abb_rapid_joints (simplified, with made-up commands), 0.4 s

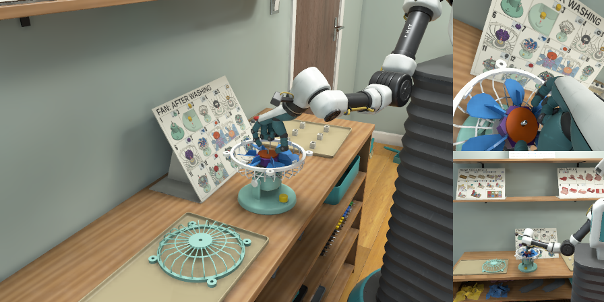R joints 30 -4 70 -41 -92 87, 541 -299 160, 11 1 -99, 5 -100 -1, 35, tips 15 12 111, 15 81 112, 6 43 72, -10 40 61, -22 39 56. Torso joints 455. Base. Camera 1281 449 627, -57 -71 -41, -78 63 -2
MoveAbsJ [29.7,-4.4,70.1,-40.5,-91.9,86.6], v10, fine, tool0;
g_MoveTo 35.0;
Set_thumb [15.4,12.1,111.0];
Set_index [15.3,81.2,112.3];
Set_middle [6.4,43.0,72.2];
Set_ring [-10.0,40.4,61.4];
Set_little [-21.6,39.4,56.2];
Set_torso [455.4];
Set_base [0.0,0.0,0.0];

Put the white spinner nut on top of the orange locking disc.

MoveAbsJ [31.0,-4.6,73.6,-40.9,-95.7,83.5], v80, fine, tool0;
g_MoveTo 35.3;
Set_thumb [15.3,12.3,111.0];
Set_index [15.4,81.1,112.4];
Set_middle [6.4,43.5,73.9];
Set_ring [-10.3,40.2,65.6];
Set_little [-20.8,39.3,59.4];
Set_base [0.1,0.1,0.0];
